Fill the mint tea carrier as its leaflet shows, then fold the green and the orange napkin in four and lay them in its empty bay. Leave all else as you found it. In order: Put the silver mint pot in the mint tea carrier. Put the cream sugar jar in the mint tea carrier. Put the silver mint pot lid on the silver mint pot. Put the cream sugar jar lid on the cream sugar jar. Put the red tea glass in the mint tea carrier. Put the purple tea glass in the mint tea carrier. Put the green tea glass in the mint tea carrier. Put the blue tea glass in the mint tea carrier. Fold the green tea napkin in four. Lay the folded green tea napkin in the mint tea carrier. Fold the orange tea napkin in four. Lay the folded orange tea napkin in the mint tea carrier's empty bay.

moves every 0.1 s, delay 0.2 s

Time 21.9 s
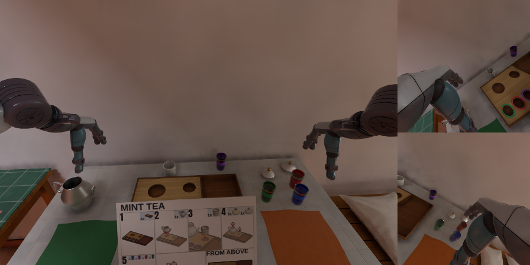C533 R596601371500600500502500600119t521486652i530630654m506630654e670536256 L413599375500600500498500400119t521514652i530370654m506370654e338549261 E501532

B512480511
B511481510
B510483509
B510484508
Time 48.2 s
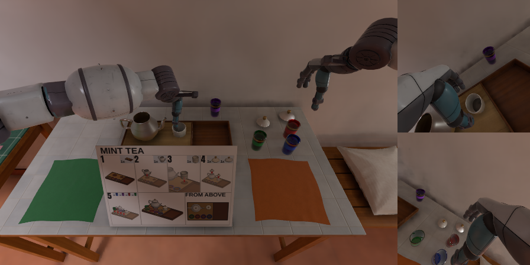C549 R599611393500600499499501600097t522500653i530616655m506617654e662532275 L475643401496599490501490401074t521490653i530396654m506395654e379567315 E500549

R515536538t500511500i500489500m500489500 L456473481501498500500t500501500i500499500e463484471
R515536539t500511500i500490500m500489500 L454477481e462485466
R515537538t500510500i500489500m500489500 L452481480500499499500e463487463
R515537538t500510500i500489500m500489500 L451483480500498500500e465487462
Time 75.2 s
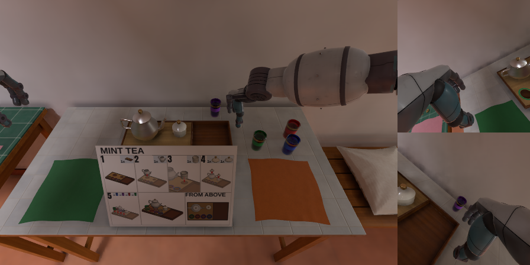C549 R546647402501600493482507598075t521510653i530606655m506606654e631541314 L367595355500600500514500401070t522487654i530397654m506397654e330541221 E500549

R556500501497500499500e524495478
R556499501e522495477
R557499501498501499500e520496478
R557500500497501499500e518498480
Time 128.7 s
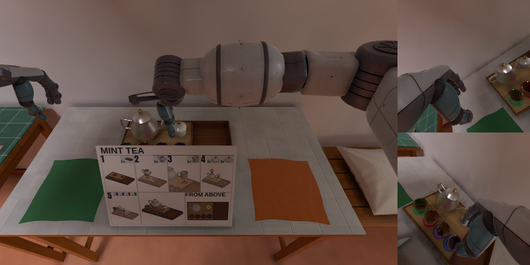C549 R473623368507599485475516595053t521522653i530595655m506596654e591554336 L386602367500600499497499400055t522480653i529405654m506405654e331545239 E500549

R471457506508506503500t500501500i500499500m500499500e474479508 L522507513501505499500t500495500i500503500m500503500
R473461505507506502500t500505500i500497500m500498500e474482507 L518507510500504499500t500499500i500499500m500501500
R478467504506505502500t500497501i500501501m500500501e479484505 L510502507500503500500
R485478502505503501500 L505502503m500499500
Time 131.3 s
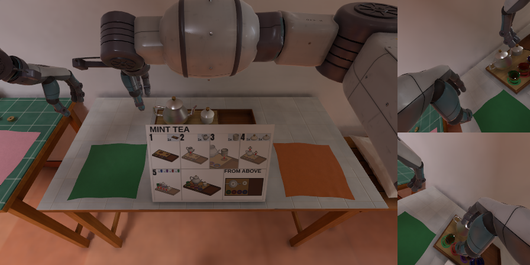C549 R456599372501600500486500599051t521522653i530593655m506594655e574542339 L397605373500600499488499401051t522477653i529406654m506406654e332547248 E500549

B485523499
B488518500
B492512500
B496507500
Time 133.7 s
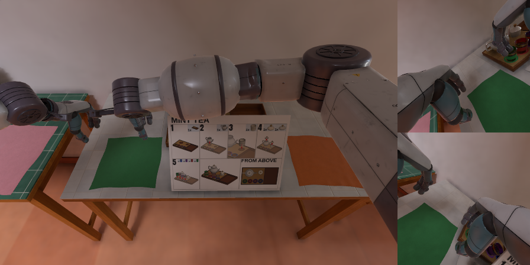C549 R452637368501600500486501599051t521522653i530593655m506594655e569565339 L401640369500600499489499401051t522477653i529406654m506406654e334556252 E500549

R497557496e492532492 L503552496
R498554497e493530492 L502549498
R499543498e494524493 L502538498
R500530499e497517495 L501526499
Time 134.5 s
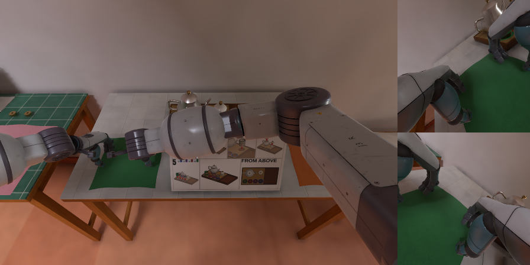C549 R450672366500600500486500599051t521522653i530593655m506594655e564583334 L403672367500600500489500401051t522477653i529406654m506406654e338566258 E500549

hold
hold
R500500500 L500501500
R500503499 L500503500
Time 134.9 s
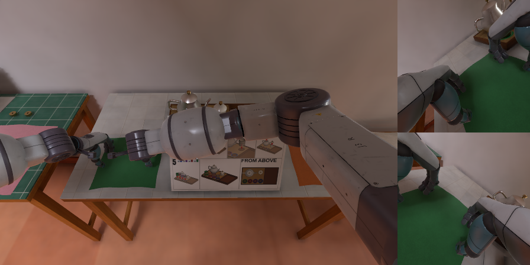C549 R450672366500600500486500599051t521522653i530593655m506594655e564583334 L403672367500600500489500401051t522477653i529406654m506406654e338567258 E500549

R500507498500501500500 L500507500
R500510498 L499509500
R500510499 L499510500
R500508500 L500508501
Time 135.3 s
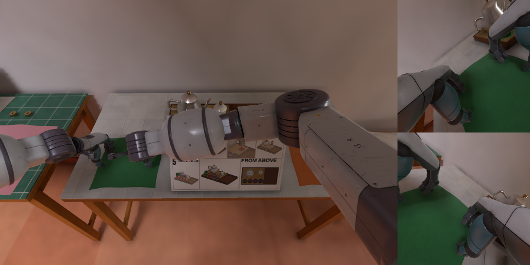C549 R450674366500600500487500599051t521522653i530593655m506594655e563585333 L403674367500600500489500401051t522477653i529406654m506406654e338568258 E500549

R500506500 L501506500
R501506500i500501500 L500505500
hold
R500505500 Lt500501500i501500501
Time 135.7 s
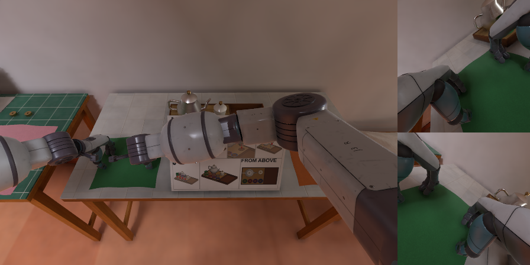C549 R449676366500600500487500599050t521523653i530593654m506594655e563586333 L402676368500600500489500401051t521477653i529406654m506407654e339569260 E500549

Rt500501500i500499500m500498500 Lt500498500i501501501m500501501
R500505500500500500500t500504500i500496500m500495500 Lt500495500i501504500m500504500
L500504499i500505500m500505500
R501504501t501504500i500496500m500495500 Lt500495500i500505500m500505500
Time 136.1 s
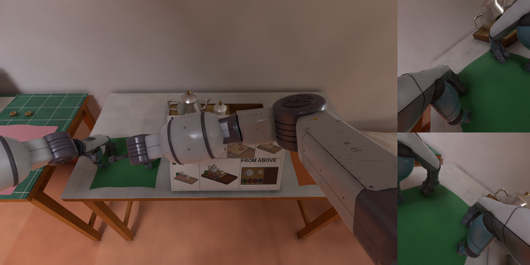C549 R449676366500600500487500599050t521523653i530593654m506593654e563586333 L402676368500600501489501401050t521477653i530407655m506407655e339569259 E500549

Rt501504500i500496500m500495500 Lt500495500i500505500m500505500
Rt501504500i500496500m500495500 Lt500496500i500505500m500505500
Rt500505500i500495500m500495500 Lt500496500i500506500m500505500
Rm500495500 L499503499t500495500i500506500m500505500
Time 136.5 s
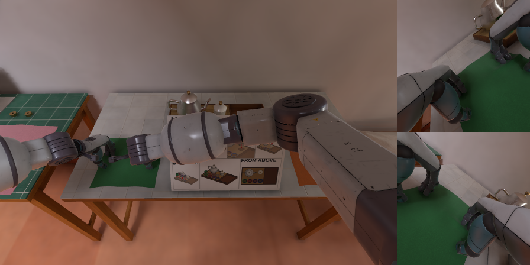C549 R449676366500600500487500599043t521525653i530589654m506586654e563586333 L403676368500600500489500401040t521472653i530410655m506414654e339569259 E500549

Rt500505500i500495500m500495500 L499504499500500500500t500495500i500506500m500505500
R501504501t500506500i500495500m500495500 Lt500495500i500507500m500505500
Ri500495500m500495500 Lt500495500i500507500m500505500
Rt500506500i500495500m500495500 Lt500495500i500507500m500505500
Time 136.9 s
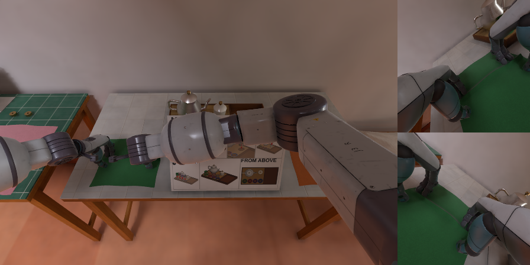C549 R449676366500600500487500599035t521527653i530585655m506580655e563586333 L403676367500600501489501401030t521468653i530416655m506420654e339569259 E500549

Rt500507500i500495500m500495500 Lt500494500i500507499m500505500
Rt501507500i500495500m500495500 L499505500t500494499i500508499m500505500
Rt501508500i500495500m500495500 Lt500493500i500507500m500505500
Rt501508499i500495500m500495500 Lt500493499m500505500
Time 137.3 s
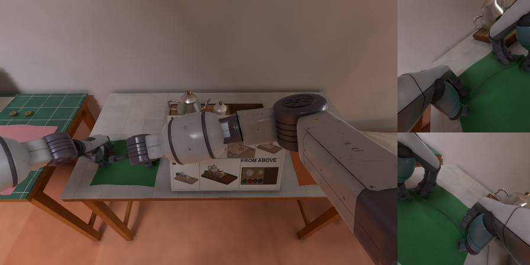C549 R449676366500600500487500599025t521531654i530579655m506574655e563586333 L403676367500600501489501401019t521464654i530424655m506426655e339569259 E500549

Rt500509499i500495500m500495500 Li500505500m500505500
R500505502t500509499i500494500m500495500 Lt500492499i500507499m500505500
R500505501500501499500i500494500m500494500 L499504500i500506500m500505500
Rt500506500i500494500m500494500 L499504499499500500500t500495500i500506500m500505500
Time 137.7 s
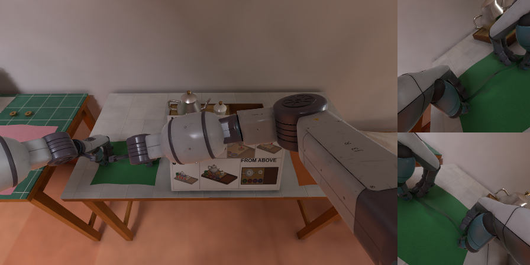C549 R449676366500600500487500599013t521537654i530573655m506568655e563586333 L403676368500600500489500401007t521459653i530431655m506432655e339569259 E500549

Rt500506500i500494500m500495500 L499505499t500494500i500506499m500505500
Rt500505500i500494500 Lt500495500
Rt500507500i500493499 Lt500494500
Rt500507499 Lt501493498i500506498m500503499
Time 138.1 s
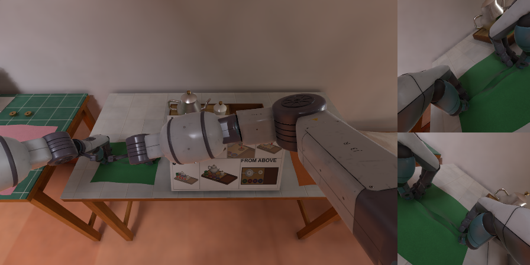C549 R449676366500600500488500599000t521544654i530566655m506562655e563586333 L403676367500600500489500401000t521454654i530437655m506438655e339569259 E500549

Rt500505499m500498499 Lt501488496i499510497m500505498
Rt501511497i500491497m500496498 L499505500t502483494i499512495m501506497
Rt502516495i499487496m501494497
R501505501t502518494i499487495
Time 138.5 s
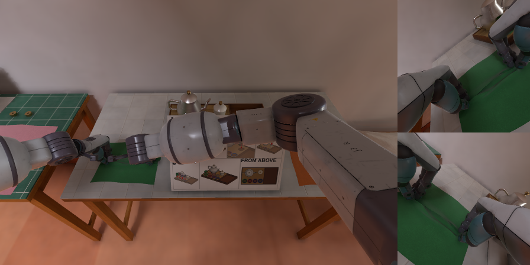C549 R449676366500600500488500599000t521545654i530564655m506562655e563586333 L403676367500600500489500401000t521453654i530439654m506439655e339569259 E500549

hold
Rm500494497
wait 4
R501501501 L499501499
R501496501 L499497499
R500489501 L499490500
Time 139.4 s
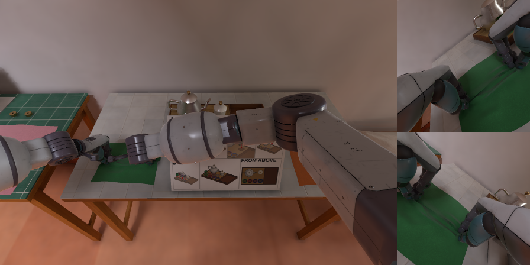C549 R449676365500600500488501599000t521546654i530564655m506561655e563586333 L403676367500600500489500401000t521453654i530442653m506439655e339569259 E500549

R500482501 L499483500
R500478500e502486504 L499478500
R500479499e502486504 L500479499
R500487499 L500487499
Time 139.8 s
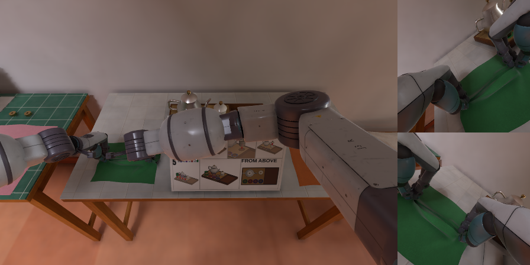C549 R449669366500600500488500599000t521546654i530564655m506561655e564583334 L403669367500600500489500401000t520453654i530442653m507440654e338566257 E500549

hold
hold
hold
hold
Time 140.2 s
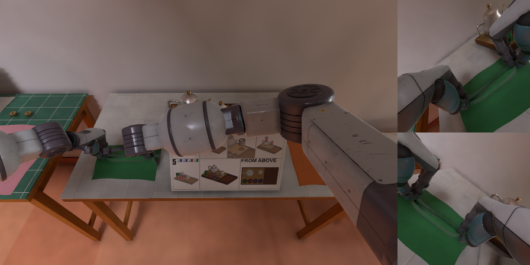C549 R450666365501600500488500599000t521546654i530564655m506561655e565581335 L403666367500600500489500401000t520453654i530442653m507440654e337564256 E500549

R500489489498500500500 L500489489498500500500
R500478477496500500500 L499478477497501500500
R500468468496499500500e506485504 L499468468496501500500
R501468462495499500500e505485504 L499468461494500500500
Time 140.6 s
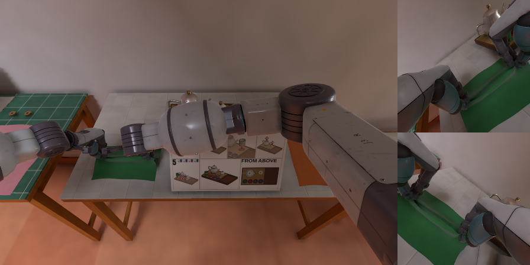C549 R450661361500600497488503599000t521546654i530564655m506561655e566579335 L403661362500600498489498401000t520453654i530442653m507440654e335561252 E500549

R501471458494500500500e503490503 L499471458494500500500
R500479456493500500500e500496501 L499479455493501500500
R500488453493500499500e497502500 L499488452493501500500
R500493451493500499500e495505499 L499492451493500500500
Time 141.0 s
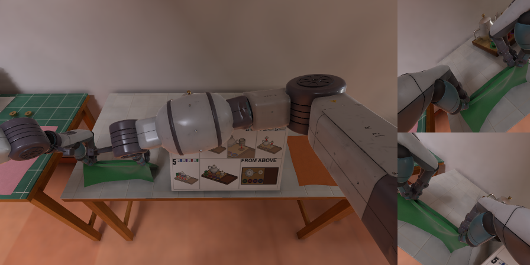C549 R450649344500600490487510599000t521546654i530564655m506561655e567575336 L402649345500600490488490401000t520453654i530442653m507440654e331553240 E500549

R499496449493500499500e493509498 L500496450493500500500
R499499451493500499500e492511498 L500499451493500500500
R500510459494500499500e493514496 L500510457493500500500
R500523469495500500500e495519494 L500522467494500499500
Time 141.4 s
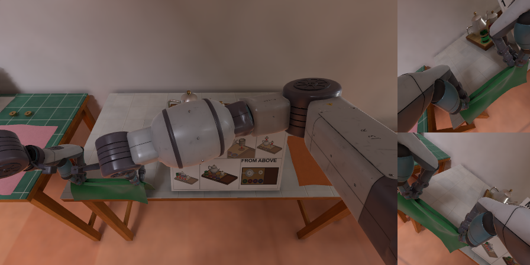C549 R450647323500598481487518597000t521546654i530564655m506561655e565578336 L402647324500598482488482402000t520453654i530442653m507440654e330546227 E500549

R500533487496499500500e499520493 L500533486495500499500
R500538505e502518494 L499538503
R500533525498500500500e506510496 L500533524
R501524539e507502498 L500524538
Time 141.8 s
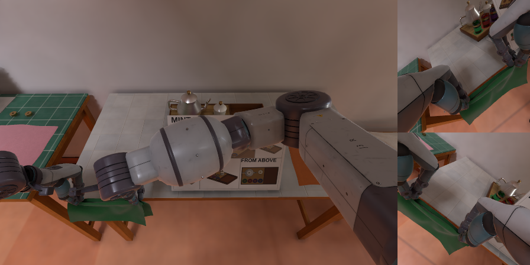C549 R450659316501597476487524596000t521546654i530564655m506561655e564586333 L402659317500597476488476404000t520453654i530442653m507440654e330548228 E500549

R501517545e507498499 L500517545
R501516545e505499500 L500516544500500501500
R501514545e503499500 L500514543
R501512544e502498501 L500513543
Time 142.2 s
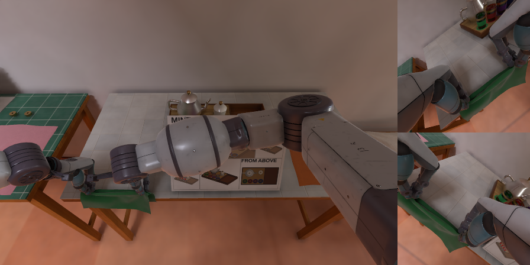C549 R450668332501597475487525596000t521546654i530564655m506561655e566586333 L402668334500597475488475404000t520453654i530442653m507440654e332557243 E500549

R501510544e500498501 L499511543
R501511542e498499500 L500511541
R501509536e497499500 L500509535
R501506528 L500506526
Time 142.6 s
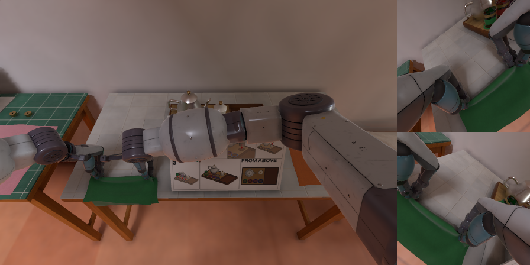C549 R450673350501597475487525596000t521546654i530564655m506561655e566585333 L402673352500597475488475404000t520453654i530442653m507440654e337564256 E500549

R500503515t501512496i499493497m500500498 L499504513t502489496i500501499m499499498
R500500505t501501498i500507501m500509499 Lt502499499i500491502m499490500
Rt500494499i500511500m500512500 Lt501507499i500482502m500485500
Rt500492500i500514500m500514500 Lt502508500i500484502m500487501
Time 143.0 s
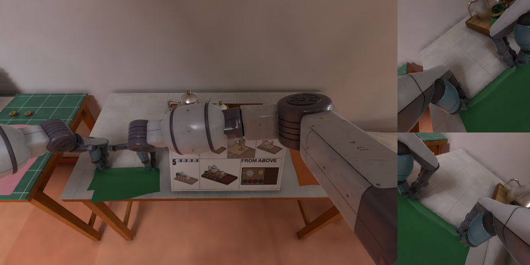C549 R450674358501597475487525596000t521547653i530565655m505564654e565585333 L402674359500597475488475404000t520453653i530441654m506437653e339566261 E500549

Lt501507500i500487500m500492500
Ri500504499m500504500 Li500494499m500497500
Ri500499499
Ri500499500m500501501
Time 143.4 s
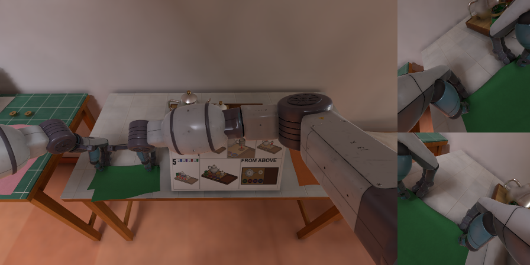C549 R450674358500597475487524596018t521540653i530578655m505577654e565586333 L402675359500597475488476404017t521461653i530424655m506424654e339566261 E500549

R500499501t500497500i500502500m500502500 L500499500t500502500i500497500m500497500
R500497502 L500498501
R500495503 L500496504
R500494504 L500494505
